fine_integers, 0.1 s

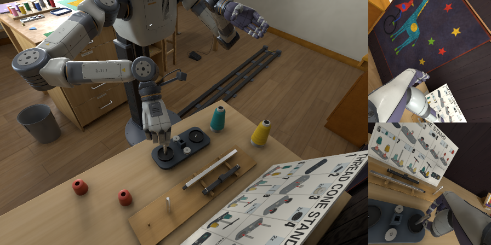R 538 -392 96, 7 -3 -100, 84 -53 7, 6, tips 15 31 123, 16 60 125, 6 44 70, -10 41 62, -22 41 56. L 544 23 348, 62 -78 -2, -76 -61 22, 96, tips 15 12 123, 21 -106 124, 4 -106 125, -13 -107 122, -28 -104 102. Base. Camera 837 -660 601, -44 53 -73, 76 65 2
53777,-39157,9601,27027,14874,757,624,1497,3091,12350,1628,5987,12483,646,4443,7003,-1009,4141,6218,-2183,4091,5606,54401,2292,34828,17280,-6071,15176,9600,1503,1196,12309,2112,-10564,12424,399,-10618,12530,-1257,-10691,12154,-2816,-10436,10223,0,0,0

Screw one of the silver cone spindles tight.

53781,-39175,9616,27030,14867,756,319,571,3402,12355,2556,5732,12486,643,4433,7001,-1015,4136,6188,-2110,4099,5522,54393,2282,34832,17279,-6073,15177,9600,1502,1196,12309,2111,-10563,12425,399,-10616,12531,-1257,-10692,12153,-2816,-10435,10223,2,-4,-1
